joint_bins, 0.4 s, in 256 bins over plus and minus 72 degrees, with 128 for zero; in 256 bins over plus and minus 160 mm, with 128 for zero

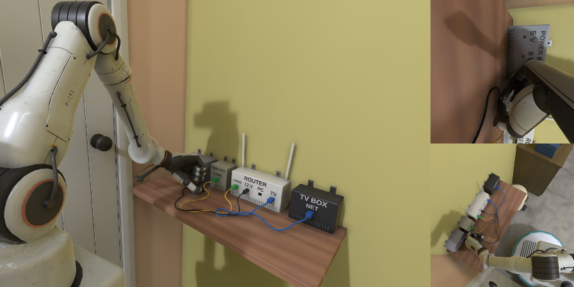R joints -16 28 120 86 -51 -86, 661 -29 826, 16 -75 -64, 98 20 1, 0, tips 24 51 155, 26 81 157, 9 61 105, -14 57 93, -30 56 85. Torso joints 453. Base. Camera -111 -432 1228, 88 41 -23, 44 -90 5

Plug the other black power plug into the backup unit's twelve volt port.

128 128 128 128 128 128 0 129 140 121 130 117 121 128 128 122 128 128 124 128 129 125 128 128 128 128
